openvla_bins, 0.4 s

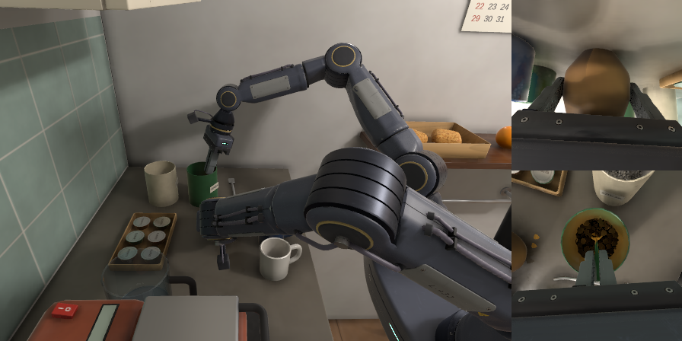R -141 -5 952, -31 89 35, -40 -45 79, 7. L -80 135 814, -4 20 98, -100 -1 -4, 90. Camera 563, 3 -88 -48

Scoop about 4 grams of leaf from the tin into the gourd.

133 118 126 119 118 146 1 128 128 128 128 128 128 191
